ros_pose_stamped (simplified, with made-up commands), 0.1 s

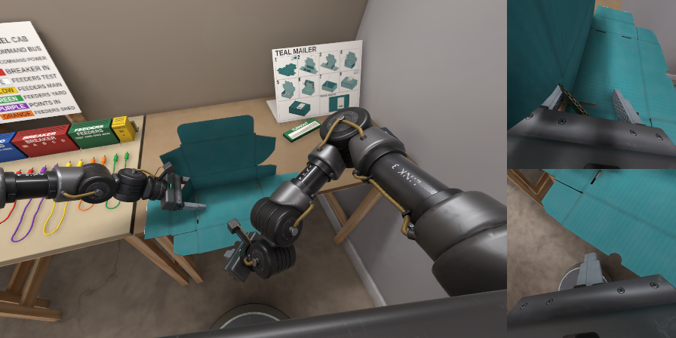R 322 39 -3, 31 49 -82, 80 -60 -6, 0. L 520 127 20, 14 -79 -60, -99 -14 -5, 78. Base. Camera 125 -8 612, 63 -7 -77, -11 -99 0
right_pose: {position: {x: 0.3215, y: 0.0389, z: -0.0030}, orientation: {x: -0.857, y: -0.418, z: -0.258, w: 0.159}}
right_gripper: {position: 0.0000}
left_pose: {position: {x: 0.5199, y: 0.1271, z: 0.0198}, orientation: {x: 0.668, y: -0.595, z: 0.352, w: 0.275}}
left_gripper: {position: 0.0783}
base: {forward: 0.0000, left: 0.0000, turn_left: 0.000}

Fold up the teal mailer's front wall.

right_pose: {position: {x: 0.3280, y: 0.0413, z: -0.0031}, orientation: {x: -0.860, y: -0.413, z: -0.255, w: 0.160}}
right_gripper: {position: 0.0002}
left_pose: {position: {x: 0.5193, y: 0.1294, z: 0.0102}, orientation: {x: 0.669, y: -0.600, z: 0.351, w: 0.263}}
left_gripper: {position: 0.0779}
base: {forward: -0.0002, left: 0.0000, turn_left: 0.000}
